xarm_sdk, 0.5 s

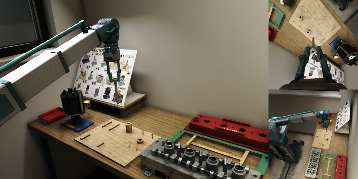R 108 -765 287, -1 0 -100, 75 66 -1, 23. Base. Camera -609 -66 587, 62 -71 -34, -77 -63 -8
arm.set_servo_cartesian([107.6, -764.7, 286.8, -179.7, -0.3, 131.5])
arm.set_gripper_position(201)
base.move(0.0, 0.0, 0.0)

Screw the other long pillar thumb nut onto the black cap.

arm.set_servo_cartesian([247.5, -739.5, 336.6, -179.9, -0.1, 193.6])
arm.set_gripper_position(120)
